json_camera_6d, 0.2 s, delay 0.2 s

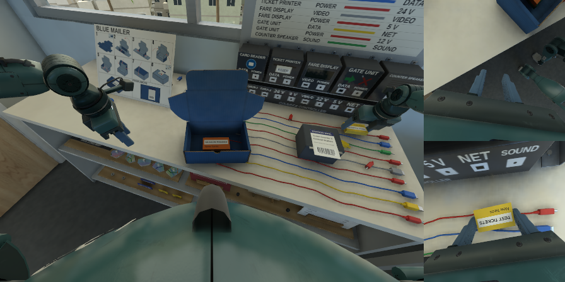R 575 -53 669, 8 35 93, 98 15 -14, 77. L -249 -13 491, 13 53 84, 49 70 -52, 36. Base. Head 0 50. Camera 1258, 0 -64 -77
{"right": {"position": [0.575, -0.053, 0.669], "rotation": [0.186, -0.925, 0.331, 0.980, 0.148, -0.135], "gripper": 0.077}, "left": {"position": [-0.249, -0.013, 0.491], "rotation": [0.860, -0.480, 0.173, 0.494, 0.699, -0.517], "gripper": 0.036}, "base": [0.000, 0.000, 0.000], "head": [0.000, 0.872]}

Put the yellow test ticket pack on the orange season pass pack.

{"right": {"position": [0.576, -0.073, 0.646], "rotation": [0.186, -0.925, 0.331, 0.980, 0.149, -0.135], "gripper": 0.069}, "left": {"position": [-0.249, -0.013, 0.491], "rotation": [0.860, -0.480, 0.173, 0.493, 0.699, -0.517], "gripper": 0.036}, "base": [0.000, 0.000, 0.000], "head": [-0.001, 0.871]}
